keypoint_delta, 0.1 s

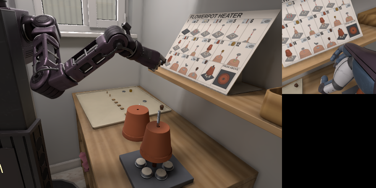R 51 134 667, 15 58 80, 98 3 -20, 27, tips 13 11 91, 13 65 91, 5 36 63, -9 34 55, -18 33 50. Base. Camera 1319, 2 37 93, 100 -5 0

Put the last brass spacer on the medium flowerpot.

R503491510499500498491500502t500502500i500501500m500500500r500500500l500500500
